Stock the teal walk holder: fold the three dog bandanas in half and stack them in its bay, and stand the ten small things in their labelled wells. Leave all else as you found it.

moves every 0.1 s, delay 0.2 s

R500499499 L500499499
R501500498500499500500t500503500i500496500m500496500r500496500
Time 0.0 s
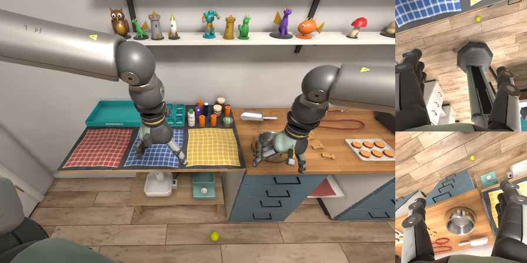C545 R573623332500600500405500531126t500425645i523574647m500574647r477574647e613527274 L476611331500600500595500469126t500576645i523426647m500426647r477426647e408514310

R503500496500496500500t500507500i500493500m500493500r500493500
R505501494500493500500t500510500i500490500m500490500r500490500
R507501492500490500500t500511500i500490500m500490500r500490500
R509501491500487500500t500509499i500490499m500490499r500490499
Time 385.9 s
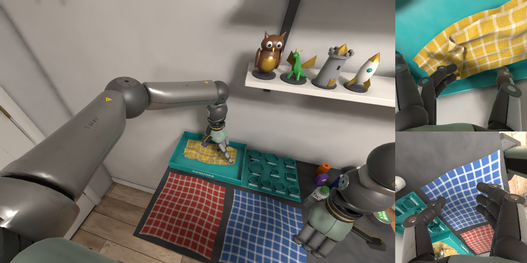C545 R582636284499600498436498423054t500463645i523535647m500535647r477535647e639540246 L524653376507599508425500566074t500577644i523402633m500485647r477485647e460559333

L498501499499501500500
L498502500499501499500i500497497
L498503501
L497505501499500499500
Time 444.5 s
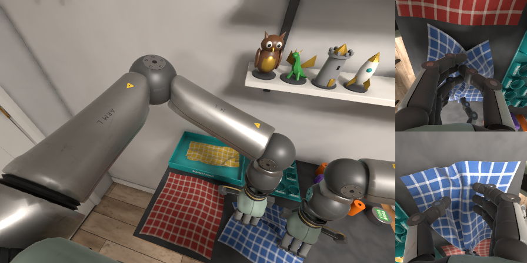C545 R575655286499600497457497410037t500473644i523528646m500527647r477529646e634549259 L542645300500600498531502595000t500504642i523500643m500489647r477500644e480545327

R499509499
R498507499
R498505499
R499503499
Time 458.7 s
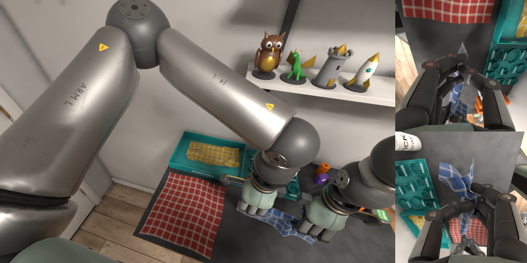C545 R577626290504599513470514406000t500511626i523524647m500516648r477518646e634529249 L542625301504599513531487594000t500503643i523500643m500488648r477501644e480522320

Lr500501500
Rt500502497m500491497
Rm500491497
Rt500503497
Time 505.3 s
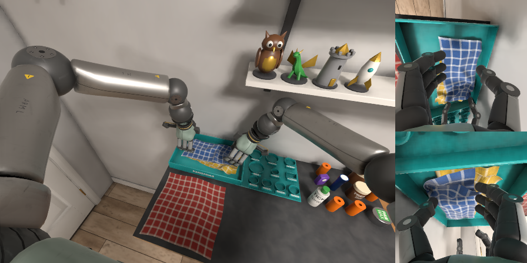C545 R542652365460590516469503405067t500448645i523532646m500533647r477533646e599575287 L495641376510595531529468590054t500537645i523465647m500465646r477465647e425541329

L500499498
hold
hold
R499498499501500500500 L501500499
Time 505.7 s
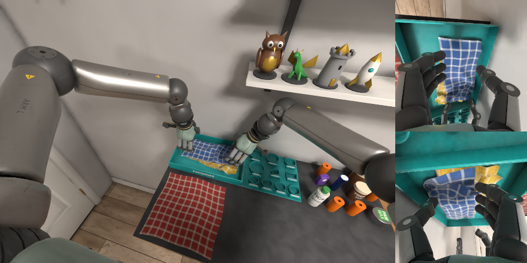C545 R542652365460590516469503405067t500448645i523532646m500533647r477533646e600575287 L495641376510595531529468590054t500537645i523465647m500465646r477465647e426542329

R498496499501501500500 L503502500499500500500
R497494500502501500500 L504505502
R495493501503501500500 L506507503498500501500
R493494501504502500500 L506508503
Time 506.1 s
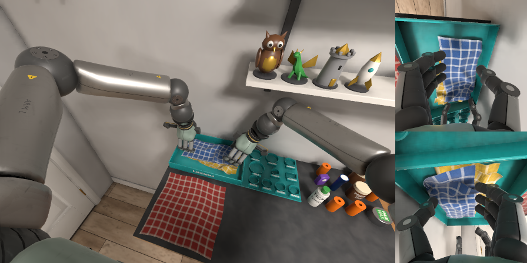C545 R542652365460590517468503405067t500448645i523532646m500533647r477533646e600575286 L496641376510595530529468590054t500537645i523465647m500465646r477465647e427542329

R493495502504503500500 L507508504498500501500
R492496503503502499500 L507509505497500501500
R492497504503501498500 L507509505497500501500
R491499505503501498500 L506508506498500501500
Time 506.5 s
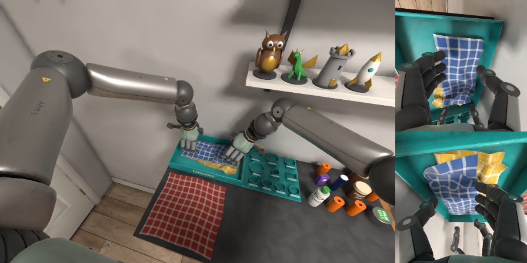C545 R539649367461589522465508407067t500448645i523532646m500533647r477533646e601575286 L498645378509596527529471591054t500537645i523465647m500465646r477465647e431544330

R491500506503502499500 L506508506498500501500
R492499505502502499500 L505507506498500501500
R494499504502501499500 L505506505498500501500
R494499503502500499500 L503504504498500501500
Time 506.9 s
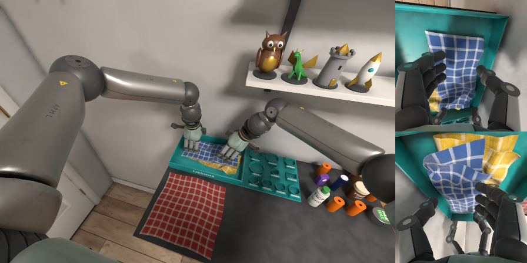C545 R535649370464589527464513408067t500448645i523532646m500533647r477533646e599575287 L501650381507597523529476592054t500537645i523465647m500465646r477465647e438547332

R496499502 L502503502
hold
R500499499
hold
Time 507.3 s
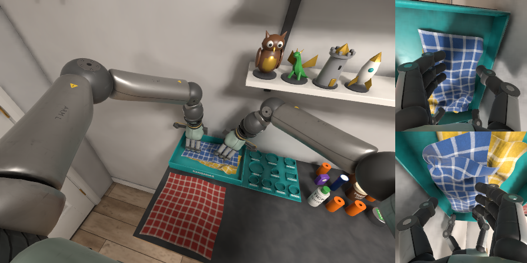C545 R532649372465589529463515408067t500448645i523532646m500533647r477533646e596575288 L503652383506598520530479593054t500537645i523465647m500465646r477465647e442549332

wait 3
R501499500 L499499499
hold
L500499499
hold
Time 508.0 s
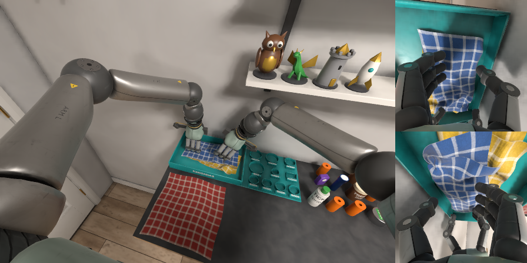C545 R533649372465589529463515408067t500448645i523532646m500533647r477533646e596575288 L503652383506598520530479593054t500537645i523465647m500465646r477465647e442549333

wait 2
L500501498
L500502498
L500503499
L501503499
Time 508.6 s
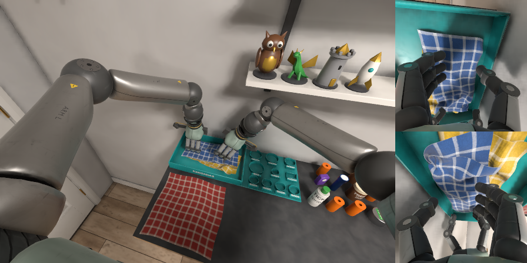C545 R533649372465589529463515408067t500448645i523532646m500533647r477533646e596575288 L503652383506598520530479593054t500537645i523465647m500465646r477465647e442549333

L501503498
L500503498
L500503499
L500503499
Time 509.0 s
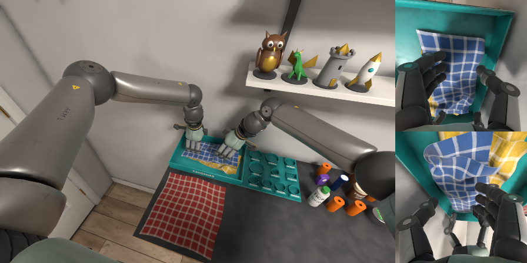C545 R533649372465589529463515408067t500448645i523532646m500533647r477533646e596575288 L503654383506598520530479593054t500537645i523465647m500465646r477465647e442550333

L500503498499501500500
L500502498
L501502499500500500500
L501503499
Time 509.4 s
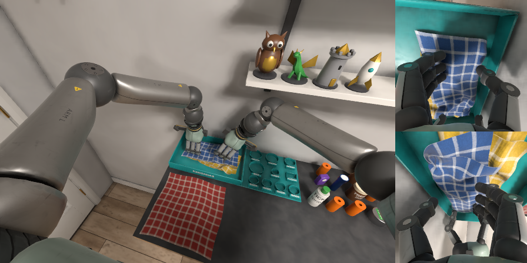C545 R533649372465589529463515408067t500448645i523532646m500533647r477533646e596575288 L503656383506598520530479593054t500537645i523465647m500465646r477465647e443551333

L500503498
L500499499
L500499499
hold
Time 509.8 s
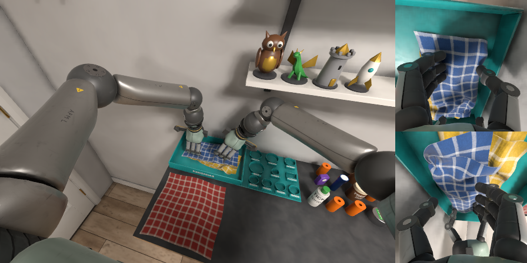C545 R533649372465589529463516408067t500448645i523532646m500533647r477533646e596575288 L503657383506598519530480593053t500537645i523466646m500465646r477465647e443552333

Li500499500
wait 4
Li500498500
hold
hold
Rt500517500 Li500499501
hold
Rt500516500 Lr500499500
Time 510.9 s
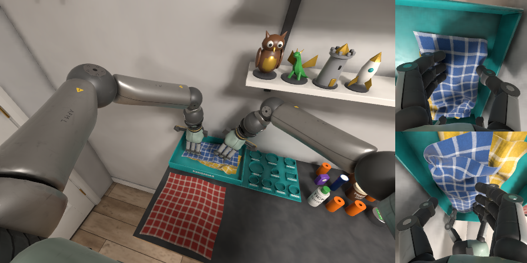C545 R533649372465589529463515408067t500448645i523532646m500533647r477533646e596575288 L503657383506598519530480593054t500537645i523465646m500465646r477465647e443552333

Rt500513500
Rt500512500
Li500498500
hold
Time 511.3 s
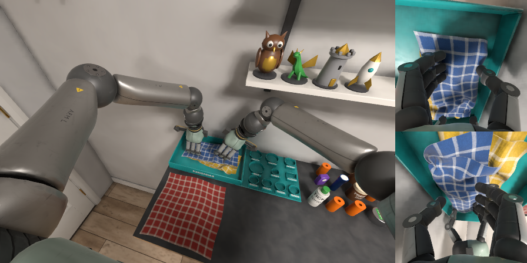C545 R533649372465589529463516408051t500465645i523532646m500533647r477533646e596575288 L503657383506598519530480593054t500537645i523465647m500465646r477465647e443552333

hold
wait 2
R502499499 Lr500501500
R504498499 Lr500501500
R506498500 Lr500500499
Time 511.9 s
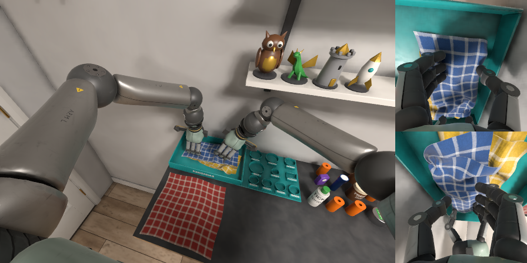C545 R533649372465589529463515408042t500473645i523532646m500533647r477533646e596575288 L503657383506598519530480593054t500537645i523465647m500465646r477465647e443552333

R507498500 Lr500499500
R508498500 Lr500499500
R508499500
R507501500
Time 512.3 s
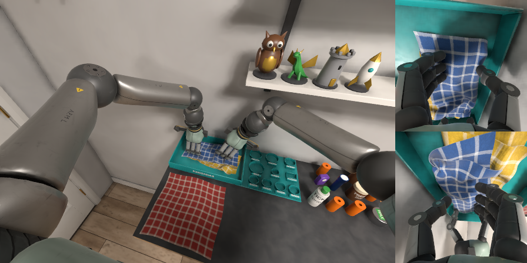C545 R535649373465589529463515408042t500474645i523532646m500533647r477533646e597575288 L503657383506598519530480593054t500537645i523465647m500465646r477465646e443552333

R506503499
R505506499
R504508499
R502507498
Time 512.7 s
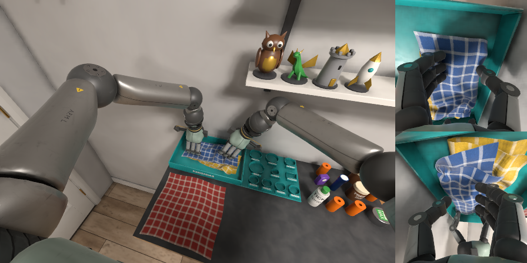C545 R538649373465589529463515408042t500474645i523532646m500533647r477533646e598575287 L503657383506598519530480593054t500537645i523465647m500465646r477465646e443552333

R501506498
R501504498
R500502498 Li500498500
hold
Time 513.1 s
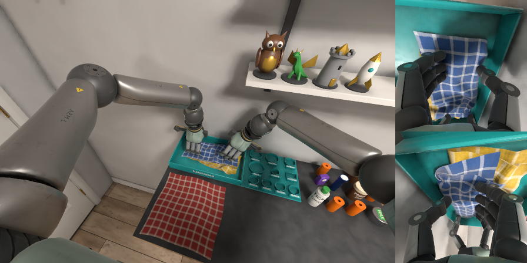C545 R539653373465589529463515408042t500474645i523532646m500533647r477533646e598576287 L503657383506598519530480593054t500537645i523465647m500465646r477465646e443552333

hold
R500499499
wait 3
R501500499
R501501499
R500501498500501499500
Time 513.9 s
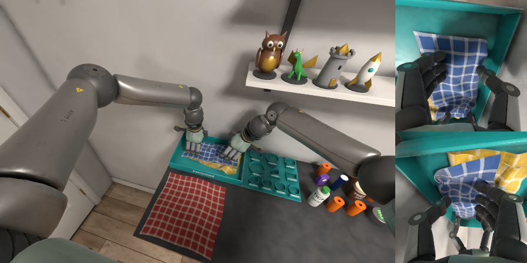C545 R539654373465589529463515408042t500474645i523532646m500533647r477533646e598577287 L503657383506598519530480593054t500537645i523465646m500465646r477465646e443552333

R500501498
hold
R500500499
R500500499
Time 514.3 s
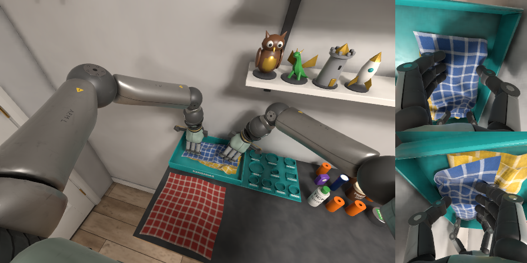C545 R539655373466589529463516409042t500474645i523532646m500533647r477533646e597577287 L503657383506598519530480593054t500537645i523465646m500465646r477465646e443552333

R500501498
R501501498
R501501499
hold
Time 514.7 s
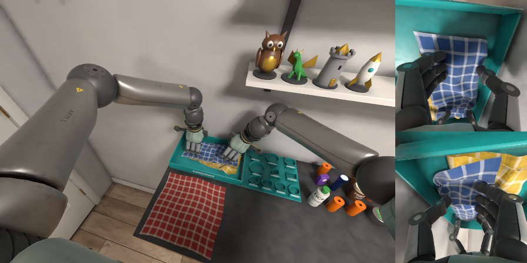C545 R539655373466589529463516409042t500474645i523532646m500533647r477533646e597577287 L503657383506598519530480593054t500537645i523465646m500465646r477465646e443552333

R500500498 Li500499501
R500499499 L500499499
R500499499
hold
hold
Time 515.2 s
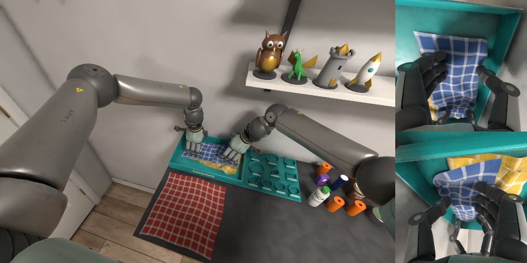C545 R539656373466589529463516409042t500474645i523532646m500533647r477533646e597578287 L503657383506598519530480593054t500537645i523465647m500465646r477465646e443552333

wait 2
R502499498
R504499498 Li500499500
R505499498
R505499498
R505499498
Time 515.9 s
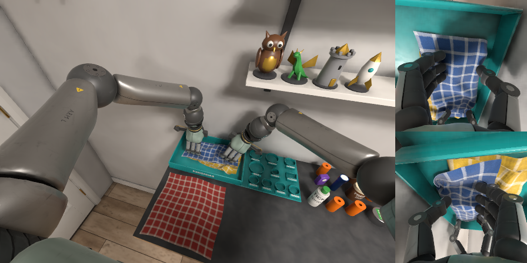C545 R540656373466589529463516409042t500474645i523532646m500533647r477533646e598578287 L503657383506598519530480593054t500537645i523465647m500465646r477465646e443552333

R505499499
R505499499
R505499498 Li500499499
R505499498
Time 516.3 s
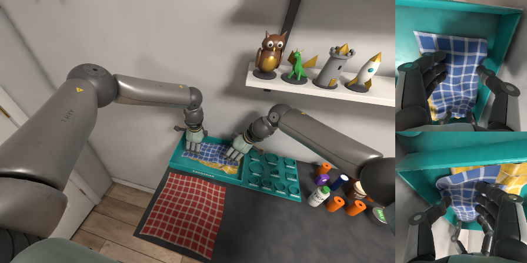C545 R542656373466589529463516409042t500474645i523532646m500533647r477533646e599577286 L503657383506598519530480593054t500537645i523465647m500465646r477465646e443552333

R505499498
R505499498 Li500499500
R504499498
hold
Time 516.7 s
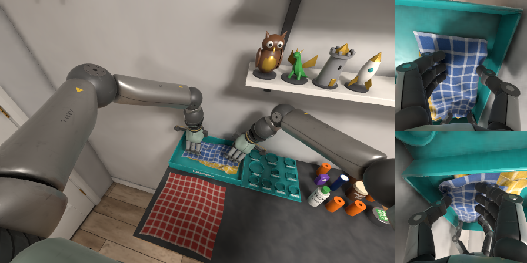C545 R544656373466589529463516409042t500474645i523532646m500533647r477533646e600577286 L503657383506598519530480593054t500537645i523464646m500465646r477465646e443552333

hold
R500499499 Li500500501
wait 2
R500497498 L500498498
R500495498 L500496498
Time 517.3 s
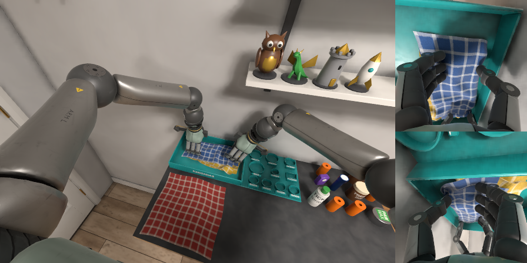C545 R546656373466589529463516409042t500474645i523532646m500533647r477533646e601577285 L503657383506598519530480593054t500537645i523465647m500465646r477465646e443552333

R500493498 L500493499
R500492498 L500492498
R500492496 L499491496
R500493495 L499492495
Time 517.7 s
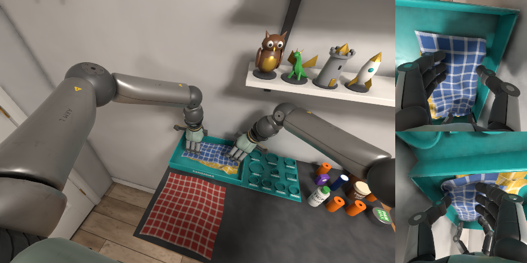C545 R545654373466589529463516409042t500474645i523532646m500533647r477533646e601577285 L503655383506598519530480593054t500537645i523464647m500465646r477465646e443551333

R500495496
L500498498
R500499499
hold
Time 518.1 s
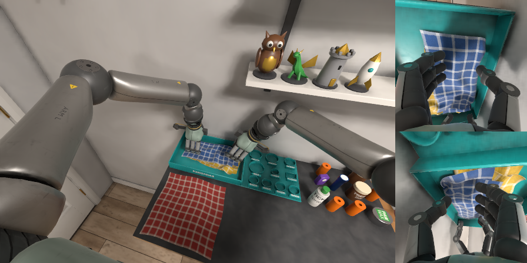C545 R545651372466589529463516409042t500474645i523532646m500533647r477533646e603576285 L502653382506598520530479593054t500537645i523464647m500465646r477465646e441550333

hold
hold
R499498496502500499500i500497500m500496500r500497500 L500498497t500497500i500504500m500503500r500503500
R498497492503501499500i500495500m500495500r500495500 L499496496t500493500i500507500m500507500r500507500
R496497488504502498500m500495500 L498494494501500500500t500490500i500510500m500510500r500510500
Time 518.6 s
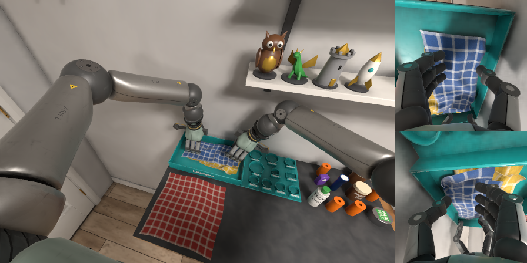C545 R545651372466589529463516409042t500474645i523532646m500533647r477533646e602576285 L502653382506598519530480593054t500537645i523464647m500465646r477465646e441549332

R495496485505503496500i500495500m500495500r500495500 L497493492502500500500t500498500i500502500m500501500r500501500
R493495481506503495500i500495500m500495500r500495500 L495492489502500499500t500492499i500504499m500503500r500503500
R493494478506503495500t500502499i500499500m500499500r500499500 L493492485502500499500t500498500i500503500m500502500r500502500
R492493477504502495500t500506498i500499499m500498499r500499499 L491492483t500496500i500505500m500505500r500505500
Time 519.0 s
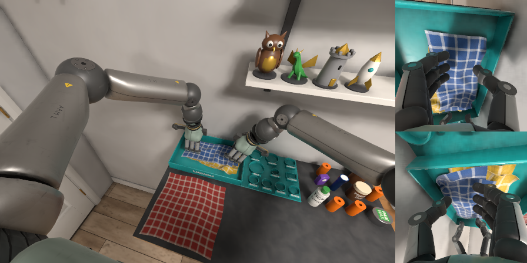C545 R544650368470589535461523411037t500474645i523528646m500528647r477528646e607577282 L502651380506598521530478593040t500530645i523472647m500472646r477472647e439548332

R490492476502501494500t500501500i500499500m500498500r500498500 L490491481t500498500i500502500m500501500r500501500
R489491475499500493500t500499500 L488491477499500500500t500491498i500504499m500504499r500504499
R488491475496500493500 L485491474498499501500t500499500i500501500m500501500r500502500
R487492474496500493500 L484492472t500495499i500504500m500503500r500503500
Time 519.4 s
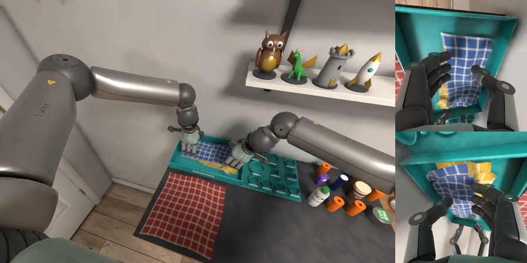C545 R540648358479588542460532414031t500477644i523525646m500525646r477526646e611577279 L498648374507597523530476592034t500527645i523475647m500475646r477474646e431546331

R487493474496499493500e486484512 L484494470498500501500t500503501i500499500m500500501r500500501e483494494
R487496473494499494500e485475514 L485496470497500501500t500502501i500499500e486495495
R488497473492499496500e484470514 L485498472496500501500m500499500e486497495
R488499472491499497500e483471512 L485500473495500501500
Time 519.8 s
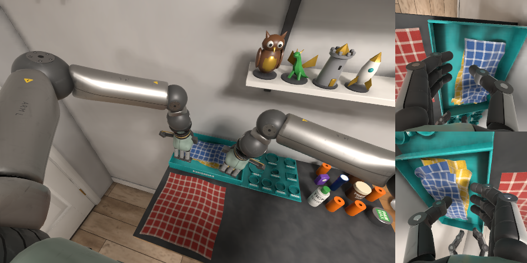C545 R535645347488592537464531412032t500474645i523524646m500524647r477524646e606572284 L491645362506598521530478593029t500523644i523478647m500477646r477476646e423543328

R487500472491499497500e482473511 L486500473495500502500
R487500472491499497500 L486500472495500502500
R488500472491499497500e480474508 L486500472495500502500e495501497
R489501471491499497500e477467508 L488501472495500502500
